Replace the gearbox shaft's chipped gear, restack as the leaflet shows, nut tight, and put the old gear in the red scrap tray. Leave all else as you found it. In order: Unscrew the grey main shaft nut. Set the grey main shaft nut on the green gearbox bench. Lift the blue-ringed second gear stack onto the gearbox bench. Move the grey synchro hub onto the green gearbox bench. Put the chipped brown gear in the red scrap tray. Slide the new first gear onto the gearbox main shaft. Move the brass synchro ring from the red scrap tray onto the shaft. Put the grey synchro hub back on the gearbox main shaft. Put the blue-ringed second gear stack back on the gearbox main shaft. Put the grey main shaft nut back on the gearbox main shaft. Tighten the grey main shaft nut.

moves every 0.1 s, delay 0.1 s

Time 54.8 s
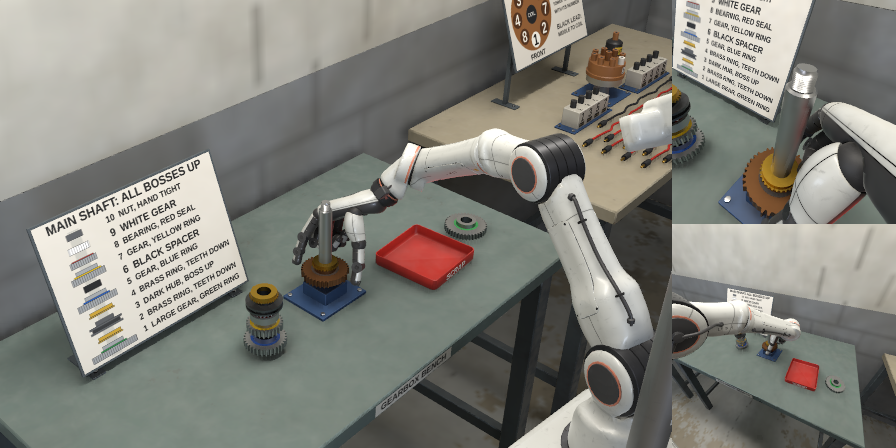C533 R499780645478591463412498547082t521495677i521637678m509562606r486557594l469556584e591681577

R500498499t500511500i500488500
Rt500511500i500489500
Rt500510500i500488500
Rt500510500i500501500
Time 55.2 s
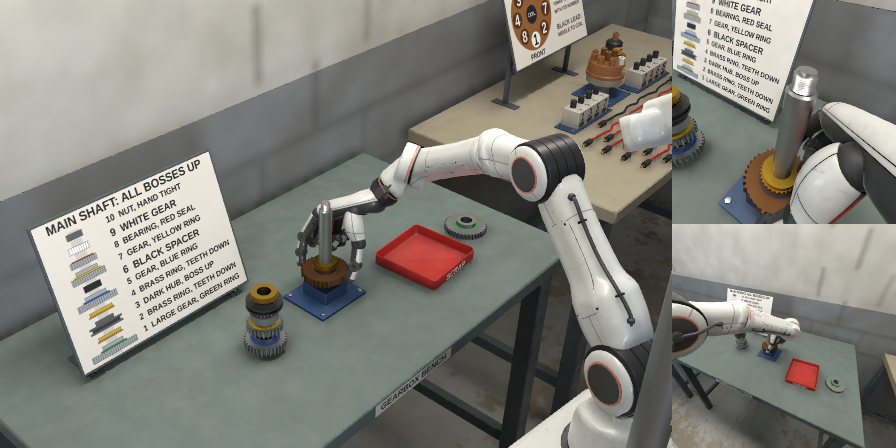C533 R499780645479591463412498547064t521508677i521624678m509562606r486557594l469556584e591681577

Ri500489500m500500498r500500498l501500499
Rt501521499i502477499m500499495r500500496l501501496
Rt502532498i503464497r500500496
Ri503466497m500500495r500500496l501501496
Rt501535497i502464496m500500495r500500496l501501497
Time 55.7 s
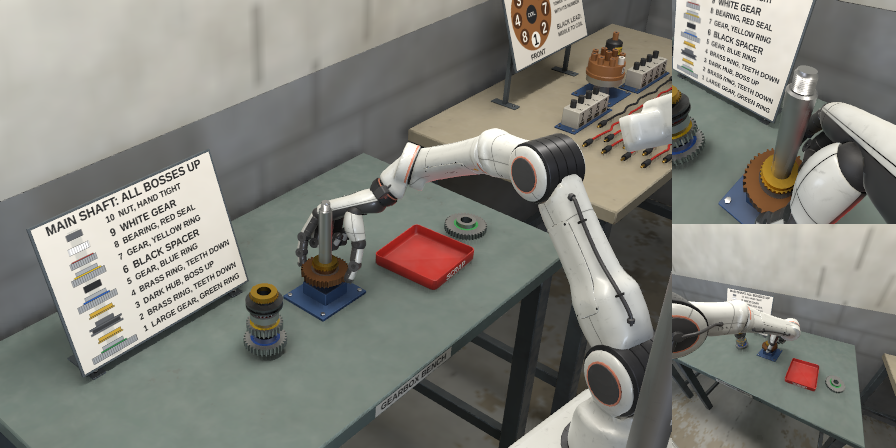C533 R499780645479591463412498547062t522509677i522622678m509561600r486557590l470557580e591681577

Ri502465496r500500496l501501497
Rm500500496r500501496l500501497
R501499499m500500496r499501496l500501497
hold
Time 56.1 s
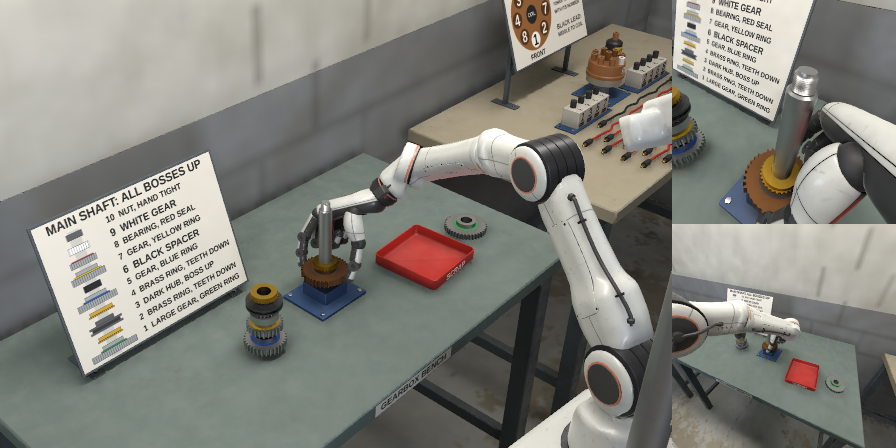C533 R499780645479591463412498547062t521509677i521622678m509562595r486558585l470558576e591681577

Rm500500496r499501496l500501497
R501497499
R501494499m500501497r500501497l500501497
R501489499m500502498r500502498
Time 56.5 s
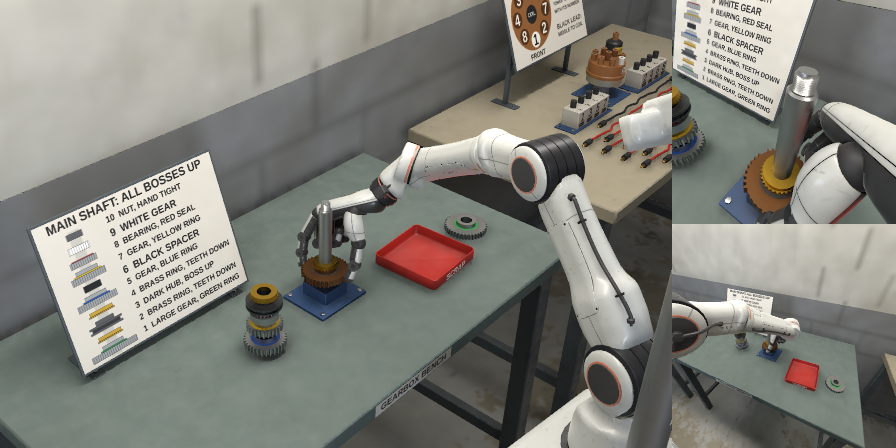C533 R499780645479591463412499547062t520509677i521623678m509562591r486559581l469559573e591680577

R501485500
R501486500
R501489501t505535496r500502499
hold
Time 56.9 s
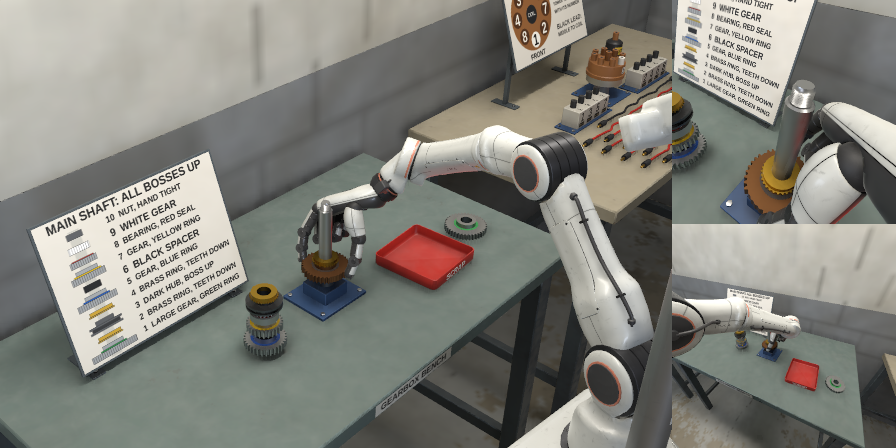C533 R499777645479591464412498547063t519509677i520622678m509564589r486560580l469560572e592679576

hold
R501488500
R501479500
R501468500
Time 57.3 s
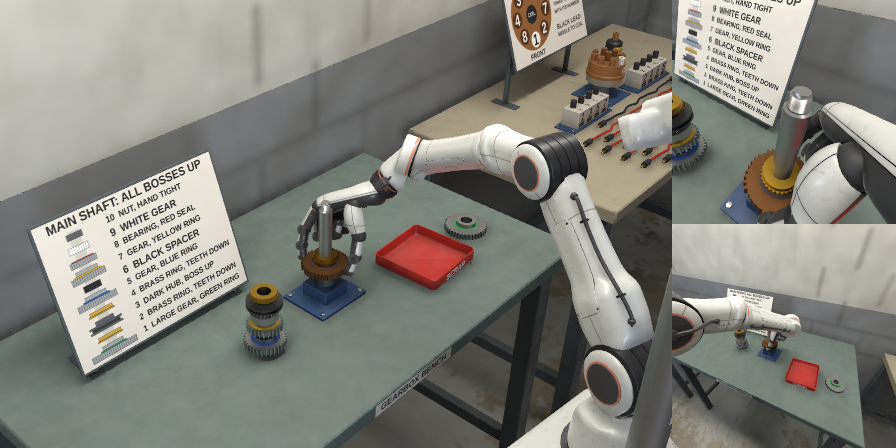C533 R499773645478591463412498547062t520509677i520622678m509564589r486561579l469560572e592678575

R502462500
R501457500
R501455500
R501455500
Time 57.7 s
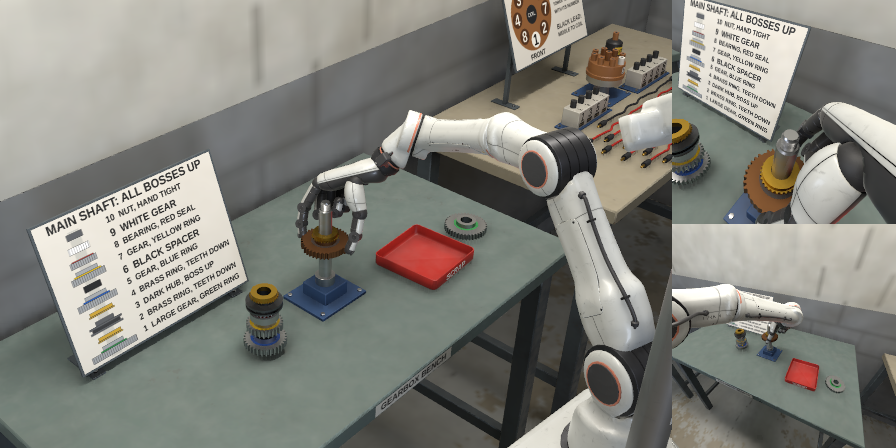C533 R499757645478591464412498548063t521509677i520622678m509564589r486561579l469560572e595674571

R501454500
R501455500
R501455500
R502459501
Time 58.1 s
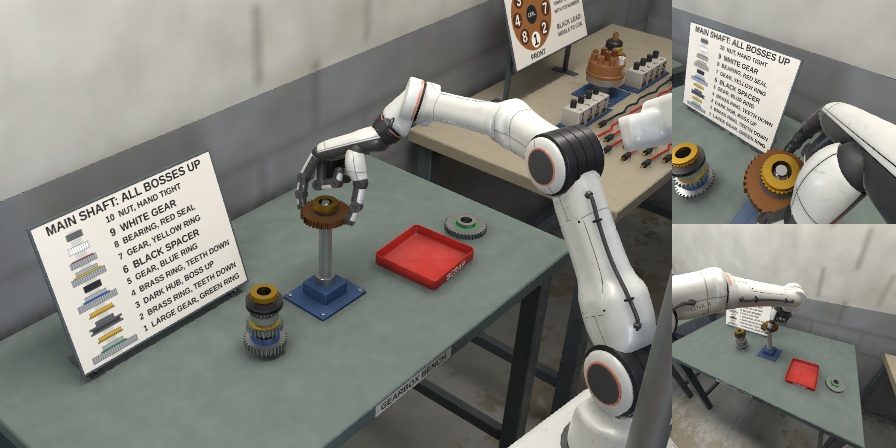C533 R499739645479591464412498548063t521509677i520622678m509564589r486561579l469560572e596672568

R503464502
R507471503500501500500
R513479505500503500500
R521488509499506500500
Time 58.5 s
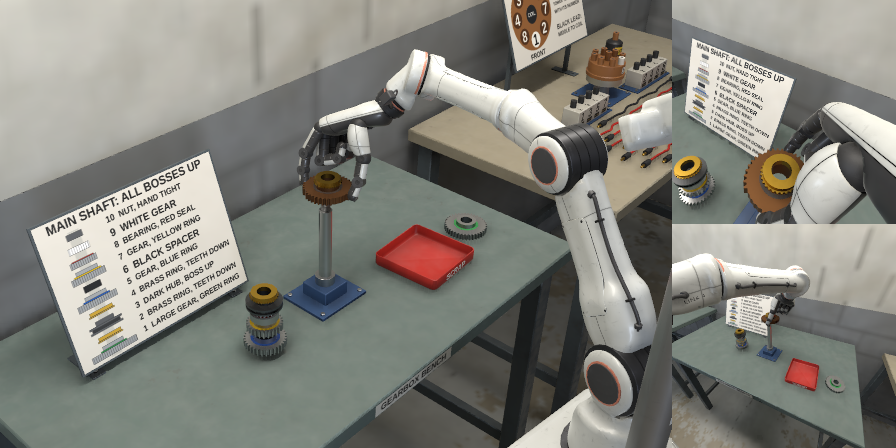C533 R501728647478591465413498549062t521509677i520623678m509564589r486561579l469560572e598671567

R527496514499508500500
R534504517500510500500
R540511520500512500500
R543519521500513500500
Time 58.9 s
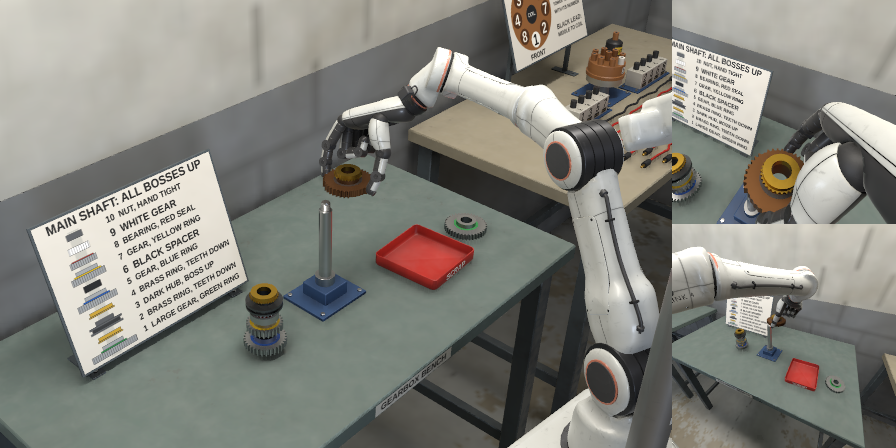C533 R515730654473591468422498562062t521509677i520622678m509564589r486561579l469560572e604667564

R543524521500513500500
R542528521501513500500
R541530520501512499500
R539533519500512499500
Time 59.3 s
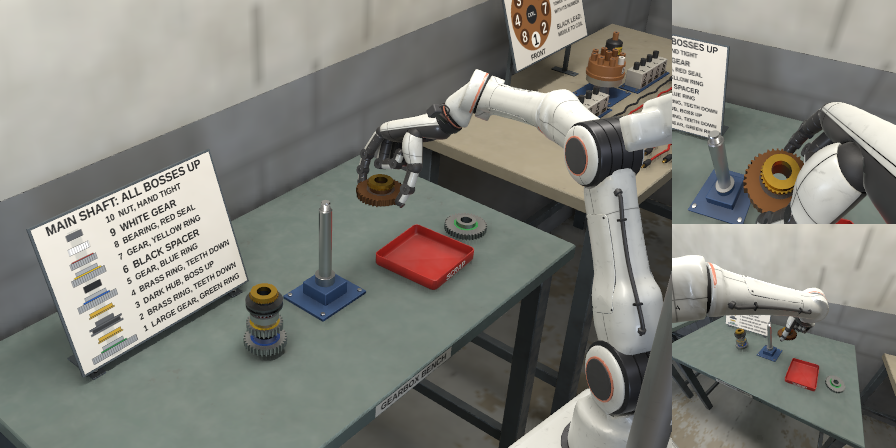C533 R532744664466590473435498576062t521509677i520622678m509564589r486561579l469560572e610665563

R537535518500511499500
R535537517501511499500
R534538516501511499500
R530539514501509500500
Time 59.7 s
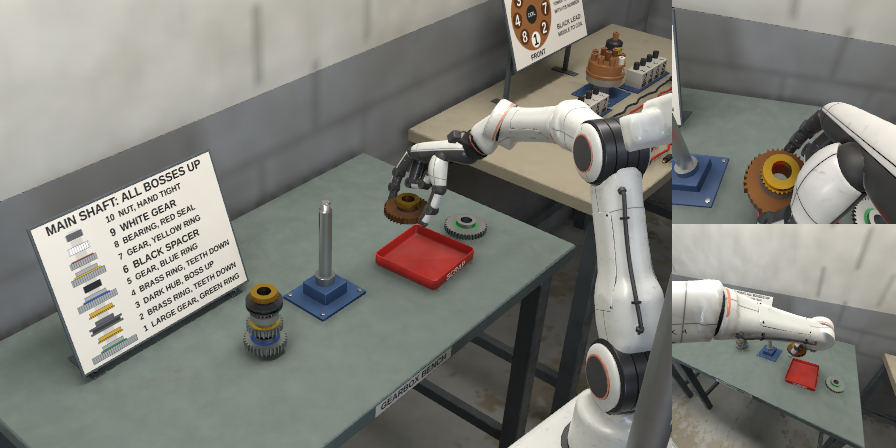C533 R547761672463590479448498586062t521509677i520623678m509564589r486561579l469560572e613667567

R526540512501508499500
R519535508500506499500
R512529505500504499500
R506521502
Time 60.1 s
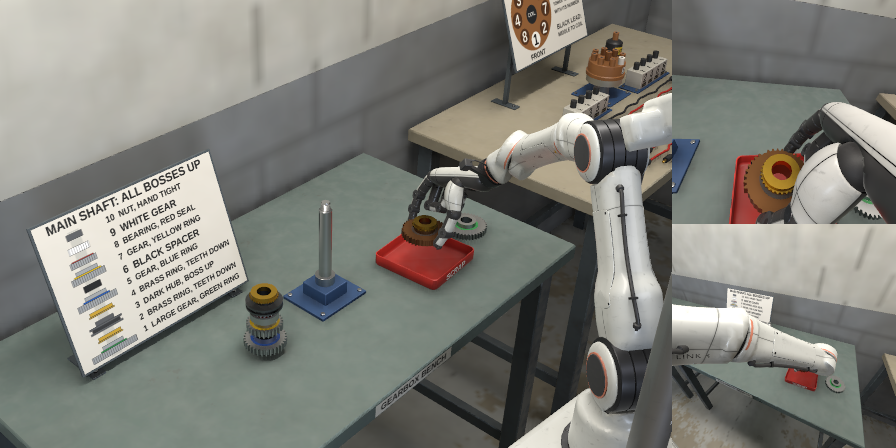C533 R555778677461590482456499590062t520509677i520622678m509564589r486561579l469560572e615670573

R503514500501501500500
R502505499
hold
hold
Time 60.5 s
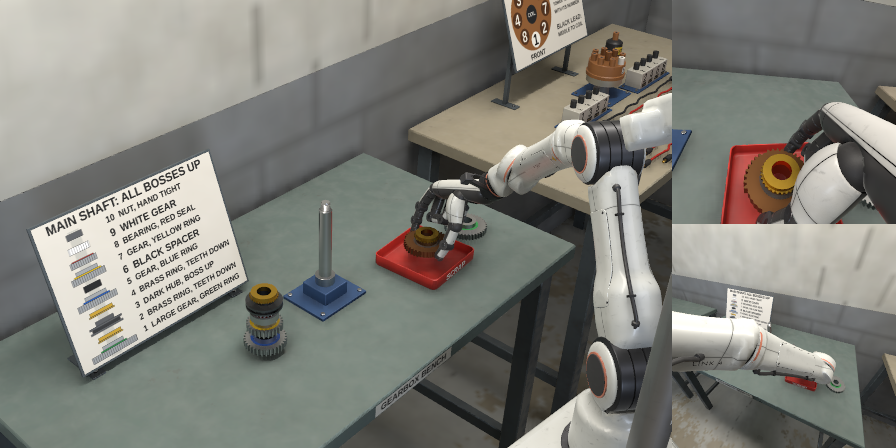C533 R556782678461590483457498590062t520509677i520622678m509564589r486561579l469560572e615672575

hold
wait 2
R500496499
R500496498
hold
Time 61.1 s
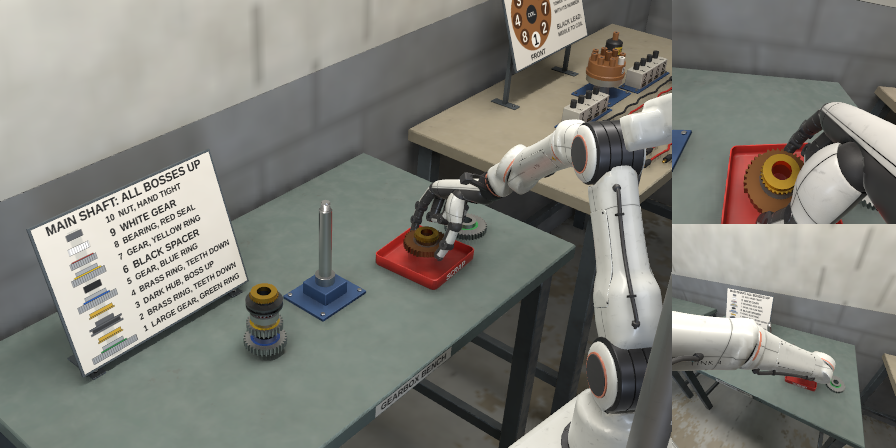C533 R556782677461590483457498590062t521509677i520623678m509564589r486561579l469560572e614672574

hold
hold
R502501502t503534497i504465496
R502507504
R503513504
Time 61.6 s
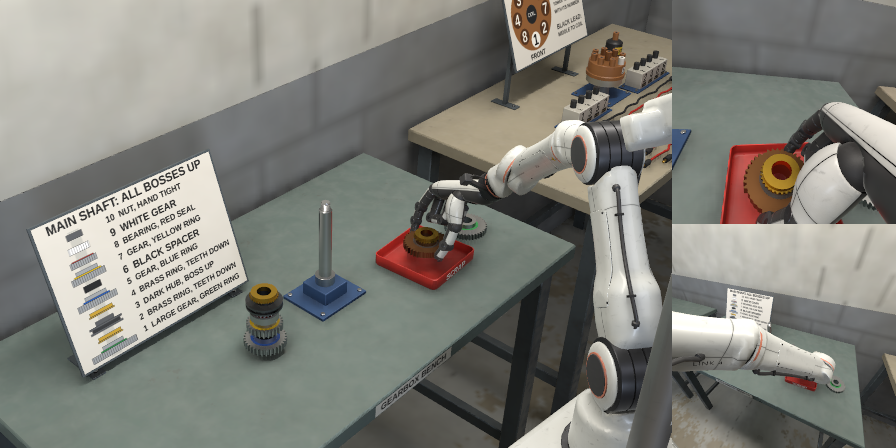C533 R556785678461591483457499590063t520509677i521622678m509564589r486561579l469560572e614673576

R502515503
R502512501
R501509500
R501505499
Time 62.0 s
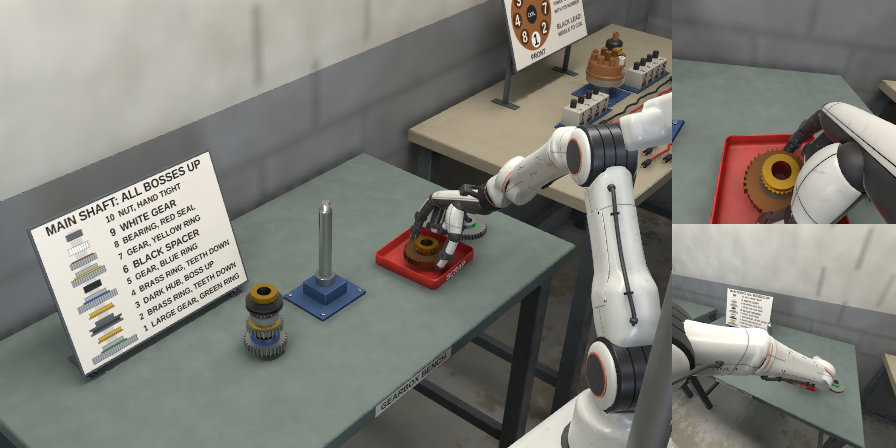C533 R557792679461590483457499590063t520509677i521622678m509564589r486561579l469560572e614676580

R500503499
hold
R500499498
hold
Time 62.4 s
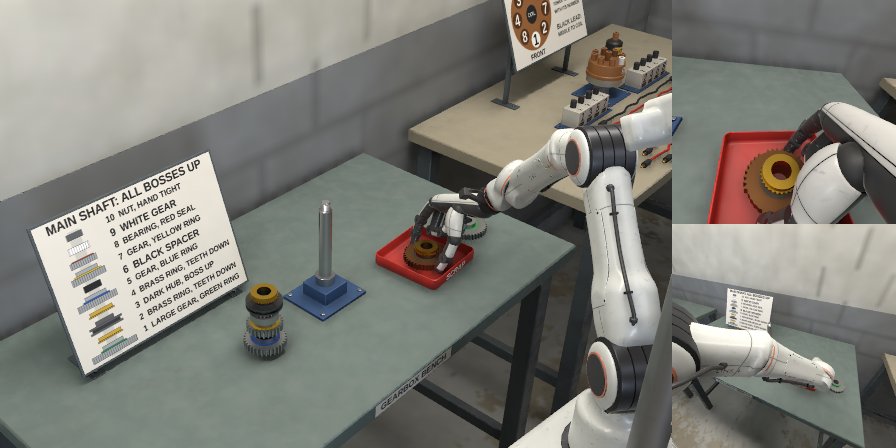C533 R557793679461590482457499590062t520509677i521622678m509564589r486561579l469560572e614677581

hold
R500501498t502526498i502473498
Rt501509500i501491500
R500501498t500499500i500501500
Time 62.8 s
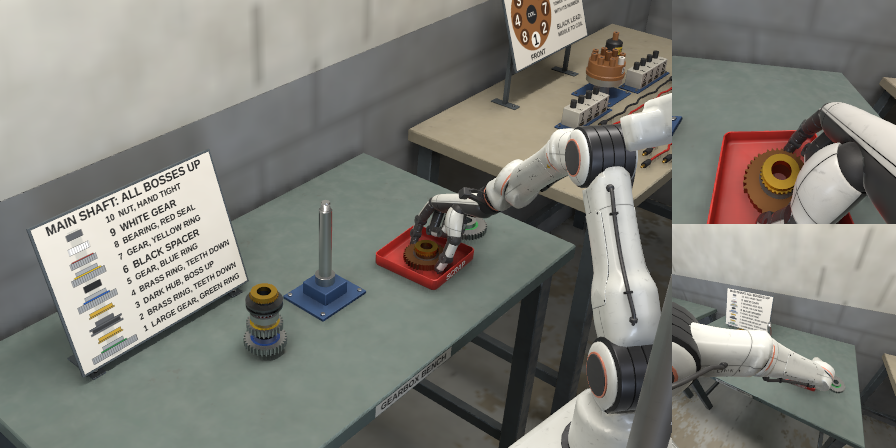C533 R557793679462591482457500590063t521509677i521623678m509564589r486561579l469560572e614677581

Ri500501500
Rt500498500i500501500
R500500498t500497500i500501500
R500496498t500494500i500505500m500499502r500499502l500499502
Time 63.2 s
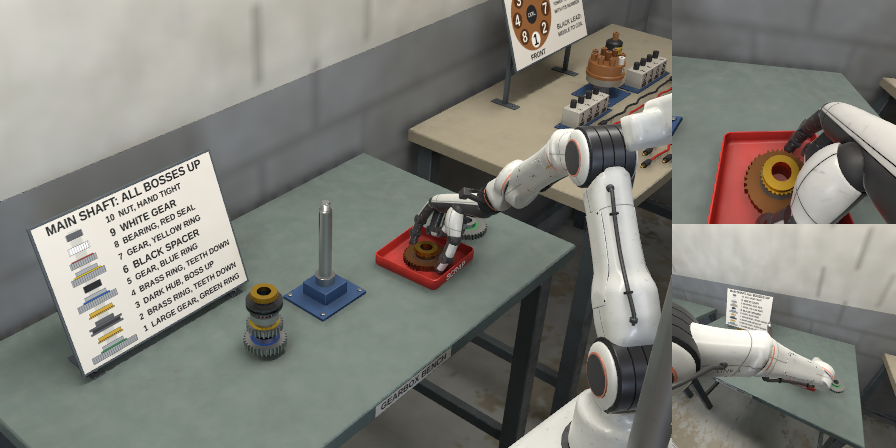C533 R557793679461590482457499590066t521507677i521626678m509564589r486561579l469560572e614677581

R500490499t500488500i500511500m500499508
R501485500t500488500i500513500m500499508r500497508l501497507
R502484501t500493500i500508500m500500509r500498505l501498504
R507485506i500502500m500500508r500498509l501498508
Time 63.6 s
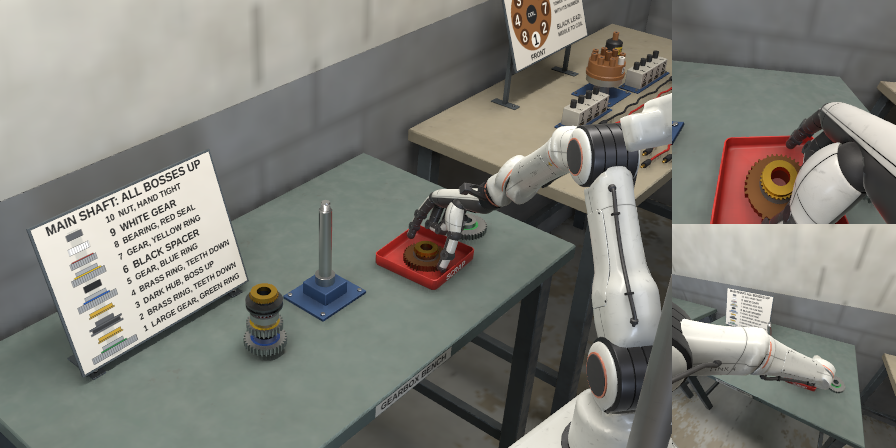C533 R557788680461590483457498590085t521494677i521639678m509562598r486559586l469557578e614675578

R512485513500501500500m500499507r500499507l501499506
R519487521t501501500r500499507l501499506
R525488529500502500500m500500502r500500503
R530490534r500500501
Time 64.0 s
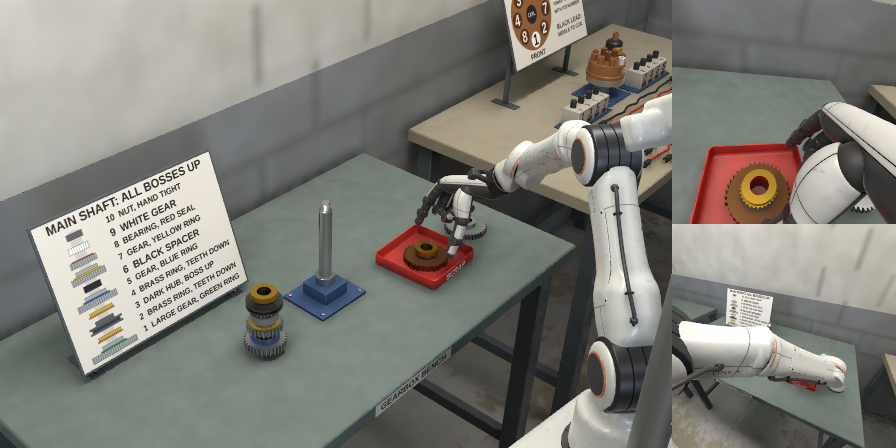C533 R564783689461591484459499591084t521495677i521638678m509561605r486557593l470555584e617677581

R531492536501502500500
R531496536501502500500
R530499535501502500500
R526502530
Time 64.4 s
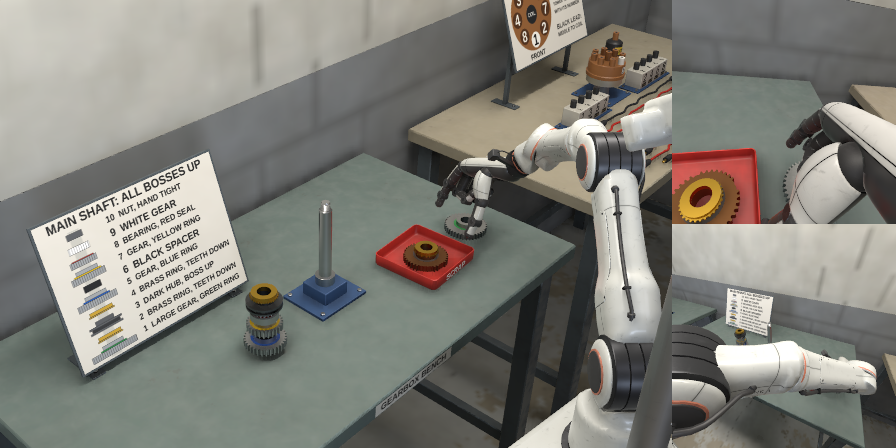C533 R578781705461591484461499592084t522495677i521638678m509562605r486557593l470555584e622687591

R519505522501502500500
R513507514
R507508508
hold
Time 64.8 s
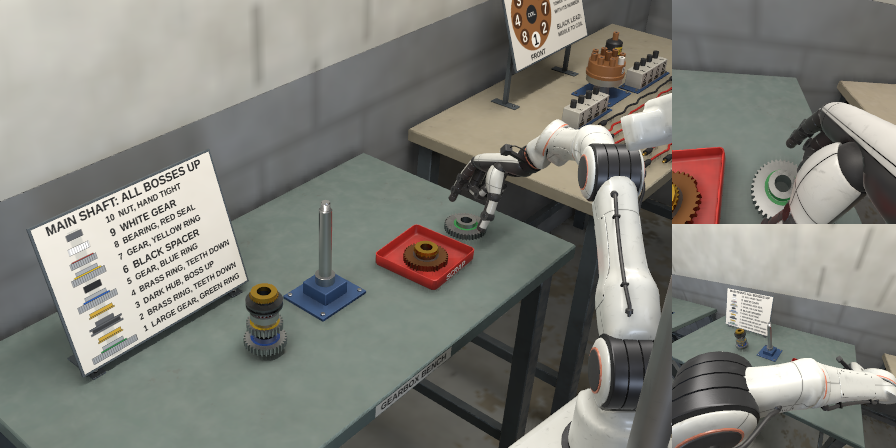C533 R584784712460591485462499592084t522495677i521638678m509562605r486557593l470555584e625694596

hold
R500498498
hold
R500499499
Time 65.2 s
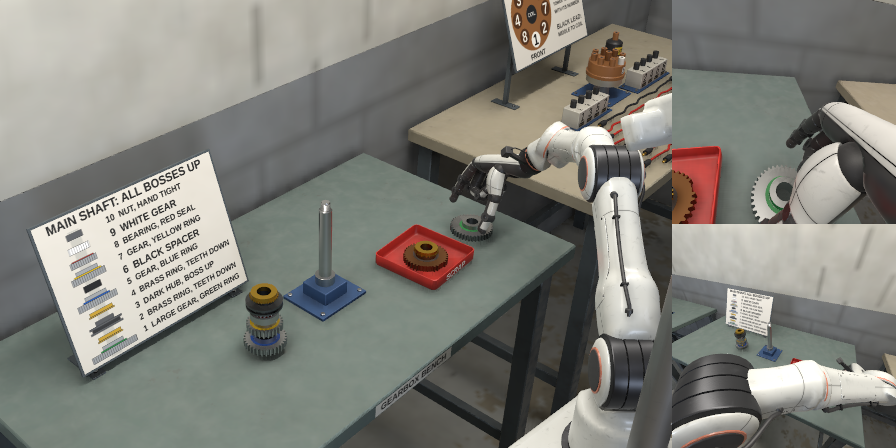C533 R584785713460591486462498593084t522495677i521638678m509562605r486557593l470555584e625694596

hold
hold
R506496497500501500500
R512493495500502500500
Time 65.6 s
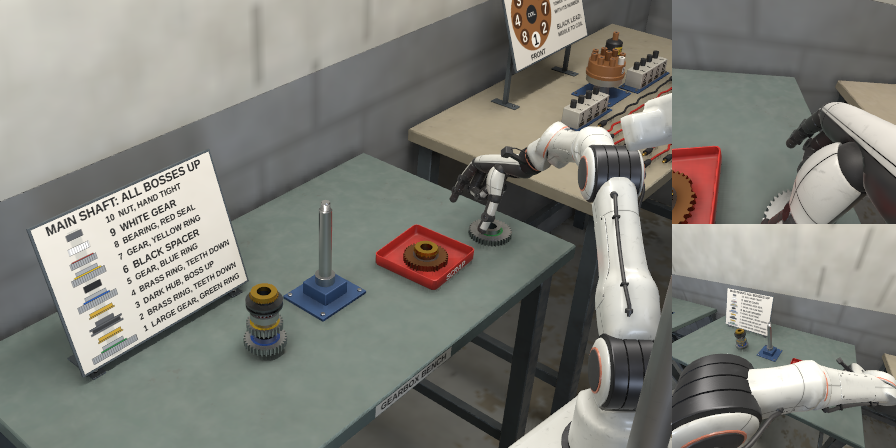C533 R585785712460591486463498593084t522495677i521638678m509562605r486557593l470555584e625693596

R519490493500503500500
R522492492500503500500
R521496493500503500500
R517501494500502500500
